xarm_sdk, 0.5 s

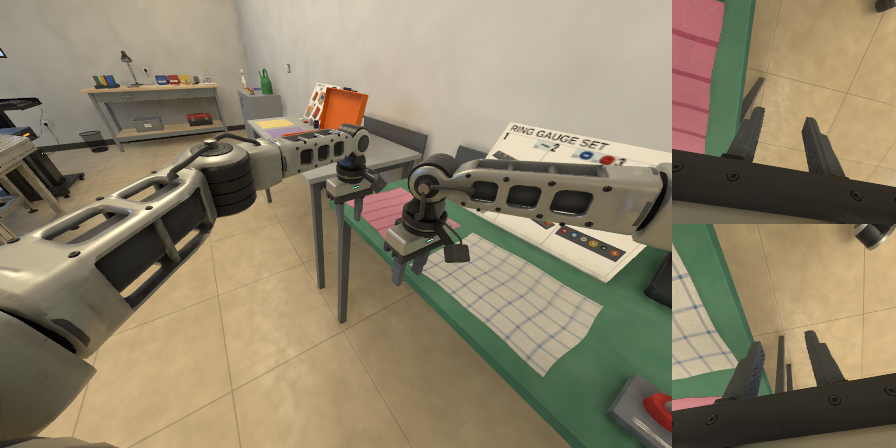R 459 -18 80, 0 0 -100, -73 68 0, 44. L 609 144 81, 0 0 -100, -74 68 0, 42. Base. Camera 123 27 430, 77 24 -59, 30 -95 0
right.set_servo_cartesian([459.3, -18.0, 80.1, 179.9, 0.2, -133.0])
right.set_gripper_position(343)
left.set_servo_cartesian([608.5, 144.1, 80.9, -179.8, 0.1, -132.5])
left.set_gripper_position(324)
base.move(0.0, 0.0, 0.0)

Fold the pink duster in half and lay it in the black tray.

right.set_servo_cartesian([459.4, -18.2, 79.9, 179.9, 0.2, -133.0])
left.set_servo_cartesian([608.6, 143.7, 80.6, -179.9, 0.1, -132.6])
base.move(148.4, -2.1, -1.7)
